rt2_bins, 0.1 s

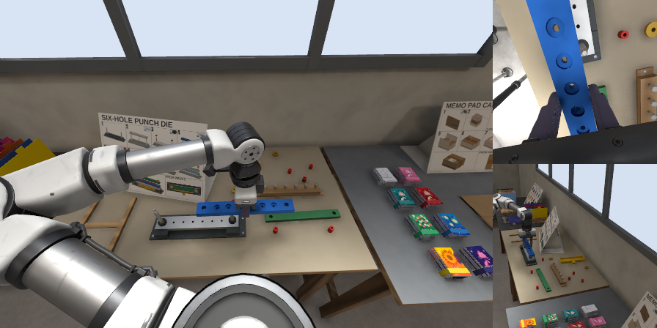R 535 -8 163, -1 -1 -100, 100 1 -1, 36. Base. Camera 252 -2 613, 71 -2 -71, -3 -100 0

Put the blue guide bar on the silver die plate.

0 131 145 129 129 126 126 255 128 128 128
